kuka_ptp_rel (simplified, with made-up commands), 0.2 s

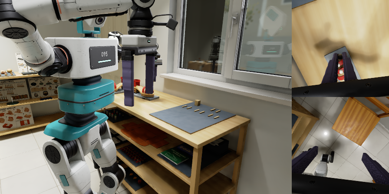R joints 128 49 -109 93 -65 99 -138, 459 -277 320, 0 0 -100, 0 -100 0, 128. L joints 62 129 -75 102 -74 79 -65, 150 641 173, 0 -1 -100, -62 -79 0, 14. Torso joints 370. Base. Camera 687 -775 472, -37 89 -28, 92 39 1

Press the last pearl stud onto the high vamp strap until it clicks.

L: PTP_REL {A1 1.14, A2 2.37, A3 -4.12, A4 -7.46, A5 1.64, A6 -0.26, A7 -2.77}
L: GRIP(0.0)
